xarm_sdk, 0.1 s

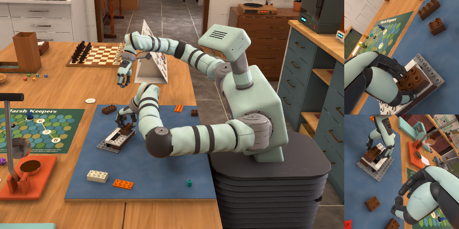R 591 -200 169, 0 0 -100, 50 87 0, 0, tips 15 31 91, 15 48 92, 5 36 62. L 569 -23 72, 1 0 -100, -93 37 -1, 25, tips 13 -19 104, 21 -56 105, 5 -57 105. Base. Camera 442 1098 775, -4 -87 -50, -100 3 3
right.set_servo_cartesian([591.5, -200.5, 169.3, 179.8, -0.1, 150.1])
right.set_gripper_position(0)
right.move_thumb(14.7, 30.8, 90.5)
right.move_index(15.4, 48.1, 91.7)
right.move_middle(5.5, 36.3, 62.1)
left.set_servo_cartesian([569.2, -22.8, 72.5, -179.7, 0.3, -111.6])
left.set_gripper_position(268)
left.move_thumb(12.9, -18.6, 104.4)
left.move_index(20.5, -56.3, 105.5)
left.move_middle(5.4, -57.0, 105.2)
base.move(0.0, 0.0, 0.0)

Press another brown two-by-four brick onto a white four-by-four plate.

right.set_servo_cartesian([591.8, -200.3, 169.2, 179.8, -0.1, 150.1])
right.move_thumb(14.7, 31.0, 90.9)
right.move_index(14.9, 48.3, 92.1)
right.move_middle(5.4, 36.4, 62.5)
left.set_servo_cartesian([569.0, -22.5, 65.5, -179.7, 0.3, -111.7])
left.set_gripper_position(116)
left.move_thumb(15.9, -47.5, 93.7)
left.move_index(18.0, -39.5, 99.6)
left.move_middle(4.4, -43.2, 99.0)
